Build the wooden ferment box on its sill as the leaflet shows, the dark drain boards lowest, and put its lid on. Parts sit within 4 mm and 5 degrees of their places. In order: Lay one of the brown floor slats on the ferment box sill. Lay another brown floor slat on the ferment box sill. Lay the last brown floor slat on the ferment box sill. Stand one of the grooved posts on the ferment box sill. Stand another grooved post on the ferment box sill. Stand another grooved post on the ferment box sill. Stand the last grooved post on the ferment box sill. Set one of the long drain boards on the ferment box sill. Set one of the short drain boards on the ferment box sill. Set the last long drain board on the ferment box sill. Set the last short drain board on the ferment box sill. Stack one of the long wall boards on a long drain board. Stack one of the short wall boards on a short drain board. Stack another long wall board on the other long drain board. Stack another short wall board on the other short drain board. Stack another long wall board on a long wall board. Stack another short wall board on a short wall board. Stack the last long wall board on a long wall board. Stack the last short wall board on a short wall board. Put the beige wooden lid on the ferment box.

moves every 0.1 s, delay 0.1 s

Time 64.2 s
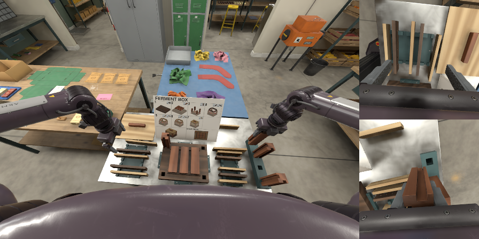C555 R608650324500600500598500478040e630551260 L426644315500600500507500600110e378548265 E500555

R439497479500519500500e494497514
R439497479499519501500
R439497479499519501500
R440497480500520500500
R440497480500520500500
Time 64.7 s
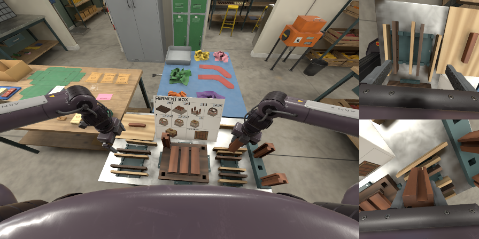C555 R575649313500600500584500445040e627551267 L426644315500600500507500600110e378548265 E500555

R440497479500520501500e475501540
R440497479500520500500e468501544
R440497480500519500500e462506544
R440497480500519501500e454501543
R441497480500520501500e446496542
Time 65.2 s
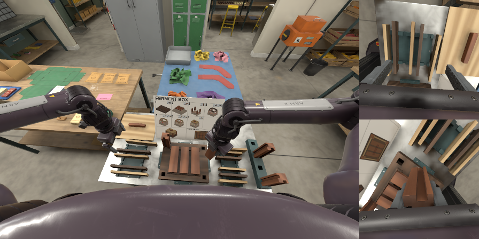C555 R541648302500600500558500419040e611552289 L426644315500600500507500600110e378548265 E500555

R440497479500520500500e437494539
R440497479499520500500e433496531 Le501497502
R440497479500520501500e432491523
R441497479500519501500e432497515 Le500502501
R442497480500519500500e434499508
